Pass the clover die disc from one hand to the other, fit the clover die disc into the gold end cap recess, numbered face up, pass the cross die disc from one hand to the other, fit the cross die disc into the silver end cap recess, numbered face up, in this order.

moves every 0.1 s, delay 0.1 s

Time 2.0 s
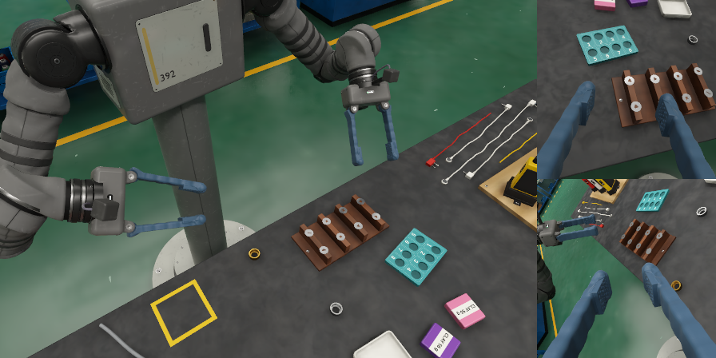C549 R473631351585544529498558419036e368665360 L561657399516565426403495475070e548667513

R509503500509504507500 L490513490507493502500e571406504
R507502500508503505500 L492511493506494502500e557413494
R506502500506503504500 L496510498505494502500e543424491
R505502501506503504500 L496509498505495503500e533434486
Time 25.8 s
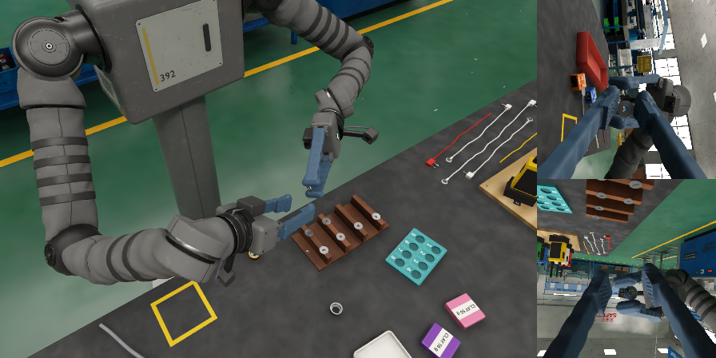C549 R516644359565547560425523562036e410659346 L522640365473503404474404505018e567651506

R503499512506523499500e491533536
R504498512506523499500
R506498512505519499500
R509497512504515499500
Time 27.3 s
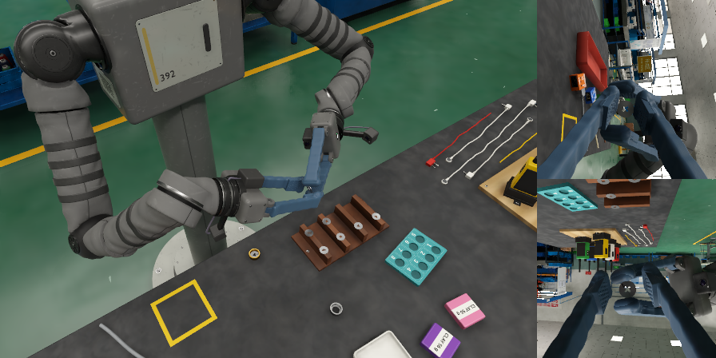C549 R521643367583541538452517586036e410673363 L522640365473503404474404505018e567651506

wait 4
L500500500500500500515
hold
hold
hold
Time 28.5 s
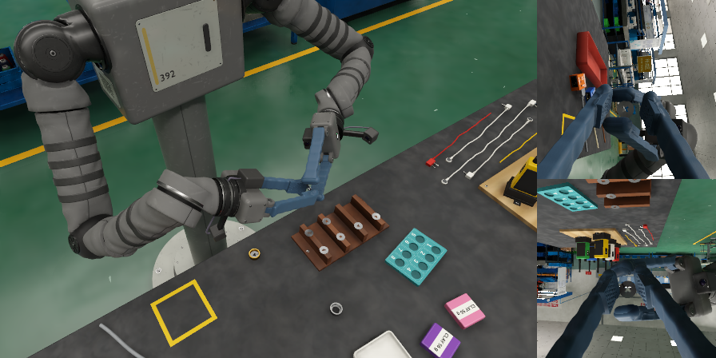C549 R521643367583541538452517586017e410673363 L522640365473503404474404505033e567651506

R484505489498498500500 L519496513e505485519
R480508484494495499500 L529493522e508473532
R482511482489492499500 L537492531e511460542
R490512484484489499500 L541490537e513445547
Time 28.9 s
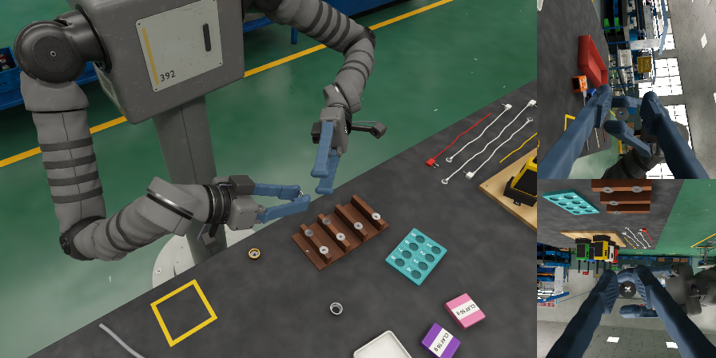C549 R516644363582542539450520584017e406673362 L528639370473503404474404504033e569647510

R497512487481487499500 L542490540
R502512488479485499500 L542490541
R503512489479485498500 L537491537
R504511489479485498500 L530493529
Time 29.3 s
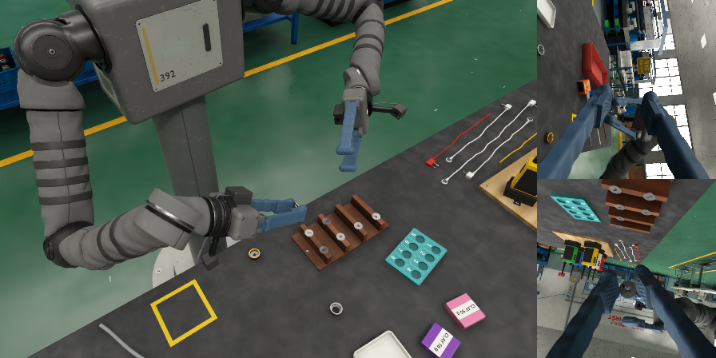C549 R515648359577549541439537570017e402668355 L541636382473503404473404504033e573628525

R504511489479485498500 L520495520
R504511488479485499500
R504511489479484499500
R504511489479485499500
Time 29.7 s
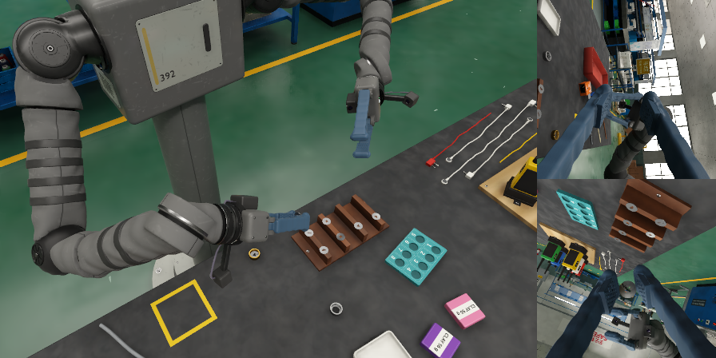C549 R516652356571557541430552549017e402661348 L547634388473503404474404505033e574612532

R504511489479485498500
R504511488479485498500
R504512488479485498500
R504511488479485498500
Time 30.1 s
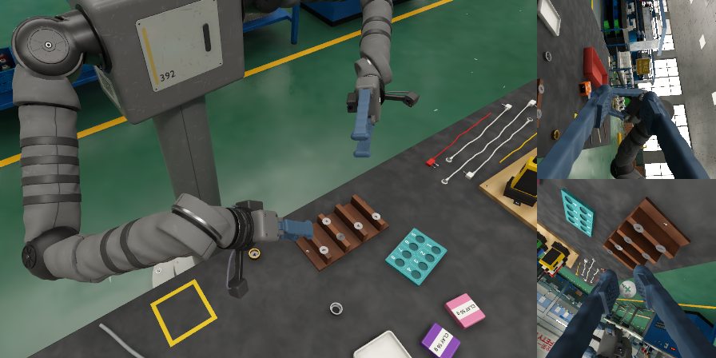C549 R518655352565565539425562523017e404655342 L547634389473503404474404505033e574612532

R504511488479485499500
R503511488479485499500
R504511488479485499500
R504511488479485498500
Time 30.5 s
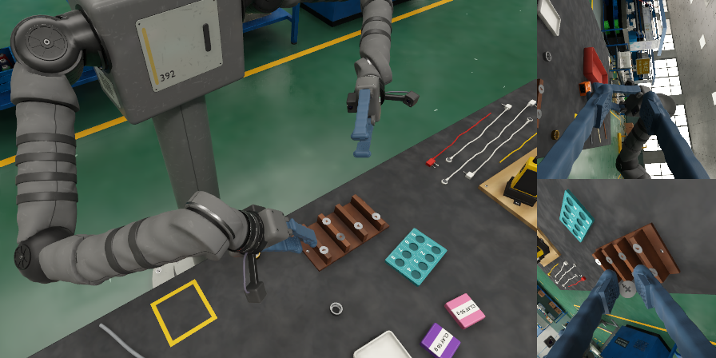C549 R519659348560573533424565492017e405647336 L547634389473503404474404505033e574612532

R504511488479485498500
R504511488479485498500
R504510488478485498500
R504511488478484498500
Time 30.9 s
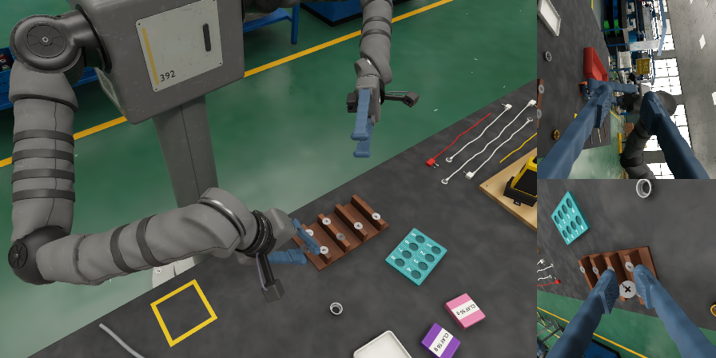C549 R520662345557578526428562468017e406644334 L547634389473503404474404505033e574612532

R505510488479484499500e504491495
R505511487479485499500
R505510488479485499500
R504511488479485498500
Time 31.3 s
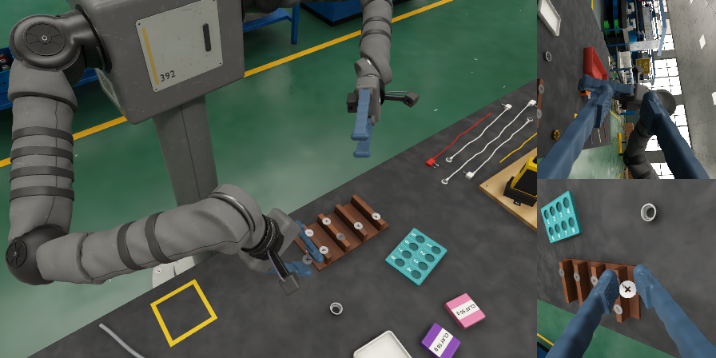C549 R522666341554582517437553443017e407640332 L547634389473503404474404505033e574612532

R504510488479485498500
R505510488479485498500
R505510488479485498500
R505510488479485498500
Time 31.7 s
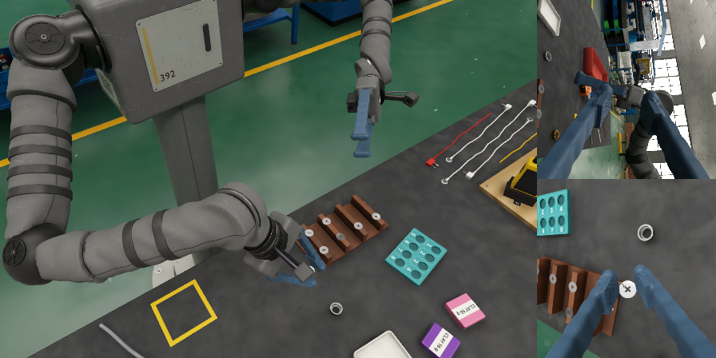C549 R523670336554584505451536421017e408637331 L547634389473503404474404505033e574612532

R505510488479485498500
R505510488479484498500
R505510489479485499500
R505509488480486499500
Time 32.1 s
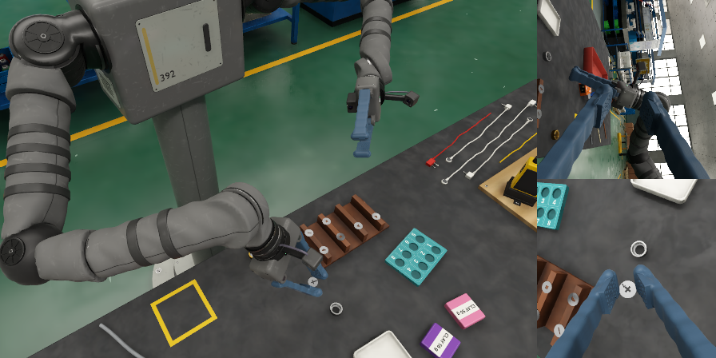C549 R525672333555583496464520409017e407636330 L547634389473503404474404505033e574612532

R504507490483488499500
R503506492487490499500
R502504495491493499500
hold
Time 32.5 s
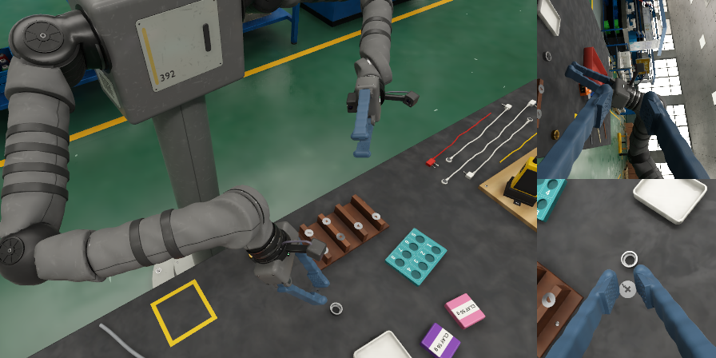C549 R526675330557581489477503403017e407635330 L547634389473503404474404505033e574612532

hold
R500500500
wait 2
R504502499
R509504497
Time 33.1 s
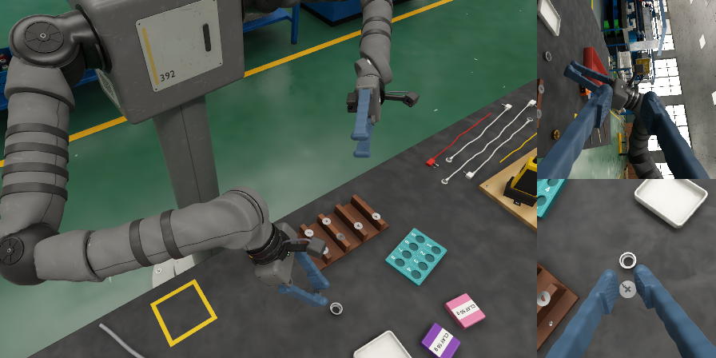C549 R526675330558581488479500402017e406635330 L547634389473503404474404505033e574612532

R519509495
R526513493500501499500
R527516493
R523518494
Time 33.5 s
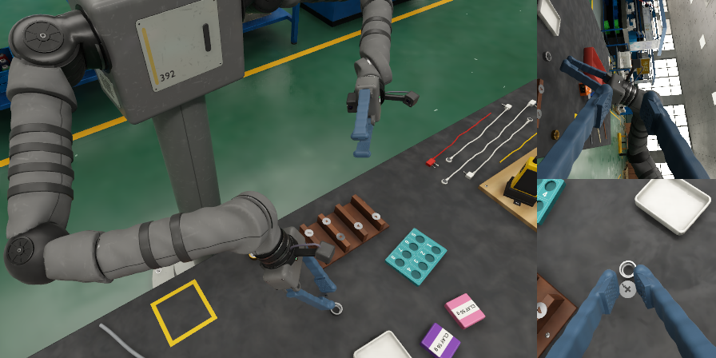C549 R531677328558581488479500402017e411636331 L547634389473503404474404505033e574612532

R515516496
R508513498
R503508499
hold
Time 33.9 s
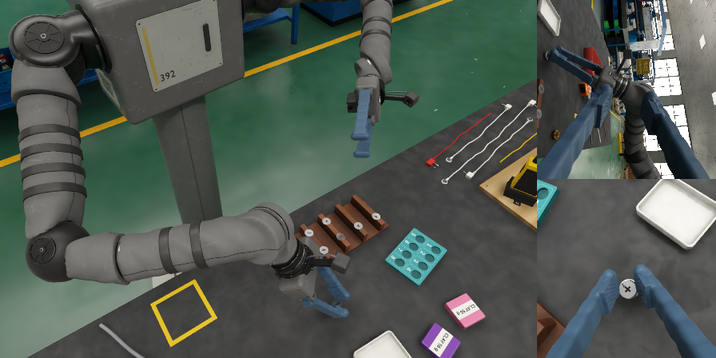C549 R537682327558580487479500402017e416639333 L547634389473503404474404505033e574612532

hold
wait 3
R500501500
hold
hold
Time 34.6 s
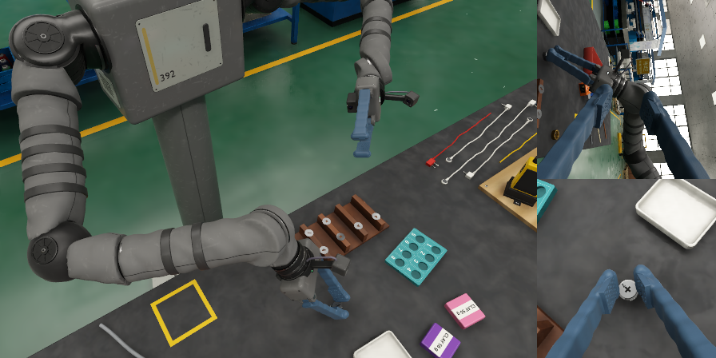C549 R537684327558580487478500402017e416639333 L547634389473503404474404505033e574612532

hold
R500500501500500500518
hold
hold
R500500500
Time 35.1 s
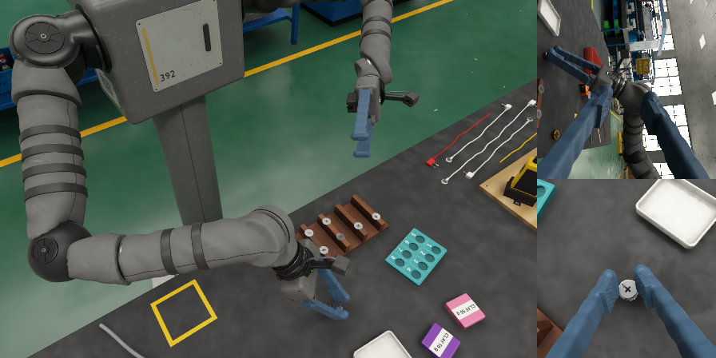C549 R537684327558580487478500402024e416640333 L547634389473503404474404505033e574612532

R500499500
R500493500
R498484500
R490470502
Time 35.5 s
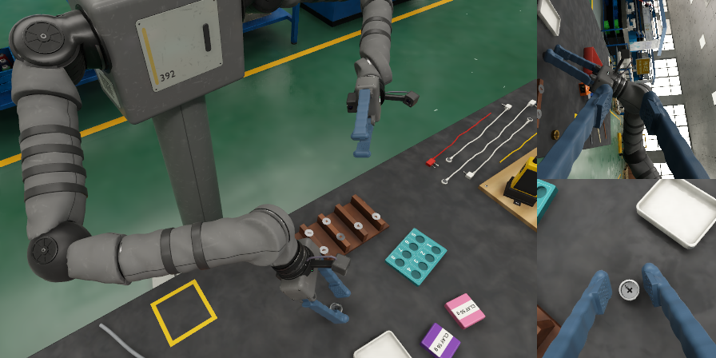C549 R537683327558580487478500402036e416639333 L547634389473503404474404505033e574612532

R481459504
R473451505
R470450506
R474457505
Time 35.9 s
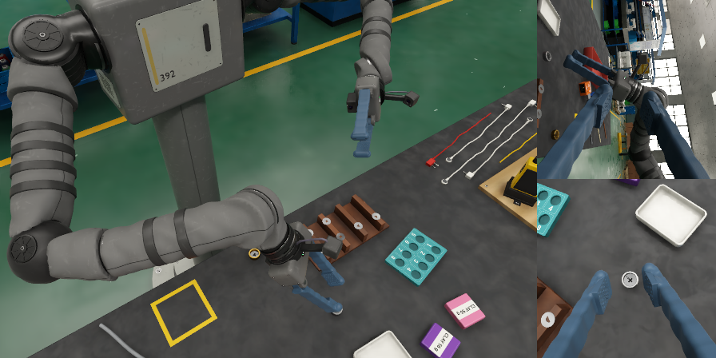C549 R531670328559580487478500402036e412634330 L547634389473503404474404505033e574612532

R480468504
R488482503
hold
hold
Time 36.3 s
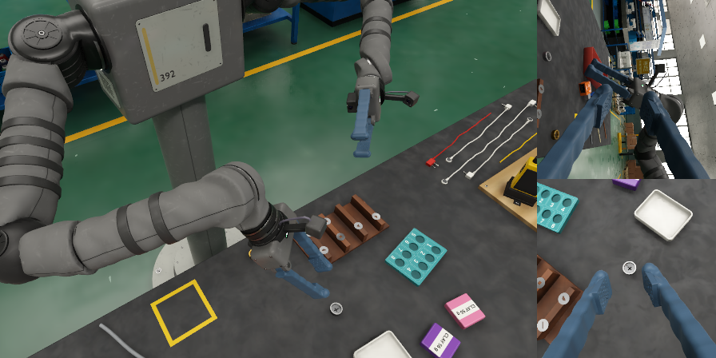C549 R525660330558580487478500402036e406628327 L547634389473503404474404505033e574612532

hold
hold
hold
hold
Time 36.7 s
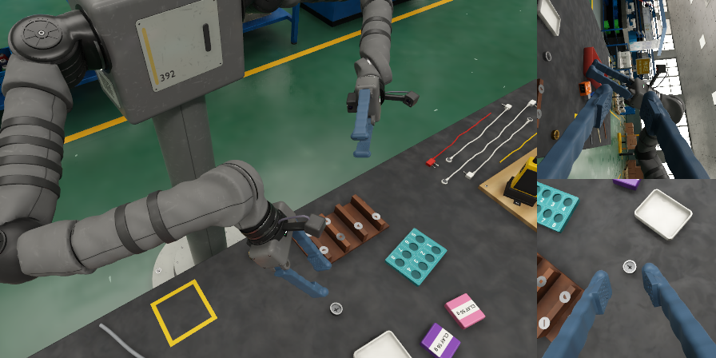C549 R525660330558580487478500402036e406627327 L547634389473503404474404505033e574612532

hold
hold
hold
hold
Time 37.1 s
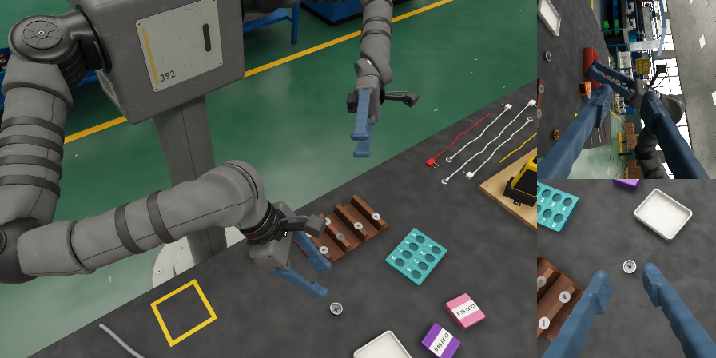C549 R525660330558580487478500402036e406627327 L547634389473503404474404505033e574612532

done
